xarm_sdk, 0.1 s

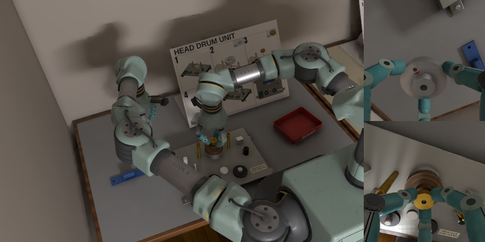R 484 127 95, 0 0 -100, -25 -97 0, 19, tips 0 -18 146, 15 9 146, -14 9 147. L 634 320 121, 0 0 -100, -100 5 0, 56, tips 0 35 146, 31 -18 146, -33 -19 146. Base. Camera -285 462 1066, 67 -20 -72, -38 -92 -9
right.set_servo_cartesian([484.4, 126.5, 94.8, 179.8, -0.1, -14.7])
right.set_gripper_position(113)
right.move_thumb(0.0, -18.3, 146.2)
right.move_index(14.6, 8.9, 146.3)
right.move_middle(-14.1, 9.4, 147.0)
left.set_servo_cartesian([633.6, 320.3, 121.2, 179.8, 0.2, -92.8])
left.set_gripper_position(336)
left.move_thumb(0.0, 34.6, 146.3)
left.move_index(31.0, -18.0, 146.3)
left.move_middle(-32.7, -19.2, 146.0)
base.move(0.0, 0.0, 0.0)

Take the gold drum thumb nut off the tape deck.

right.set_servo_cartesian([484.8, 128.6, 97.4, 179.7, -0.5, 27.8])
right.set_gripper_position(26)
right.move_thumb(0.0, -6.0, 140.4)
right.move_index(-0.3, -2.3, 137.2)
right.move_middle(1.2, -1.0, 137.9)
left.set_servo_cartesian([633.2, 320.6, 121.9, 179.9, 0.2, -92.8])
left.set_gripper_position(248)
left.move_thumb(0.0, 22.6, 143.0)
left.move_index(13.2, -9.5, 140.3)
left.move_middle(-14.9, -10.7, 140.1)
base.move(0.1, 0.1, 0.0)
